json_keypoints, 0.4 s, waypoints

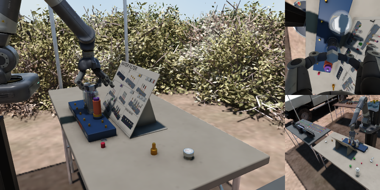R 435 73 176, 0 0 -100, 89 45 0, 25, tips 0 -26 157, 30 110 169, 0 23 159, -30 114 165. Base. Camera 495 -1128 518, 17 94 -31, 98 -19 -2
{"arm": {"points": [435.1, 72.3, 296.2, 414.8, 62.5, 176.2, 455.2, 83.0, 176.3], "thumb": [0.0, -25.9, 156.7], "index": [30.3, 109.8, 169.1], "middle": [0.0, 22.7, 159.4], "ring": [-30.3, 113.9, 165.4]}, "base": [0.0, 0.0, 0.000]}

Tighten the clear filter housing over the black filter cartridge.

{"arm": {"points": [434.2, 72.0, 296.3, 419.3, 76.9, 176.3, 448.0, 66.5, 176.2], "thumb": [0.0, -10.3, 148.5], "index": [30.3, 107.7, 170.6], "middle": [0.0, -6.8, 142.5], "ring": [-30.3, 100.9, 173.8]}, "base": [-0.1, 0.0, 0.000]}
